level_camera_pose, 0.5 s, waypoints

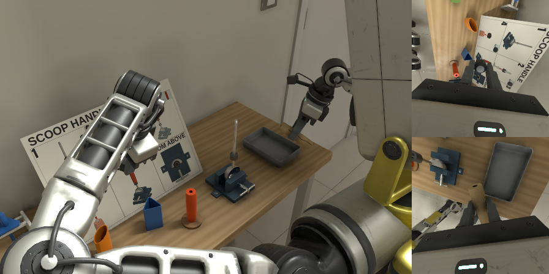R 255 633 847, -37 93 0, 31 13 94, 26. L -162 486 552, -27 92 28, -61 -39 69, 26. Base. Camera 769, 0 61 79, 100 0 0
R564658462463593500531513594026 L460622388473592528439461569026 B500500500

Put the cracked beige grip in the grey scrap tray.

R553672480499600497547503588015 L460622388473592528439461569015
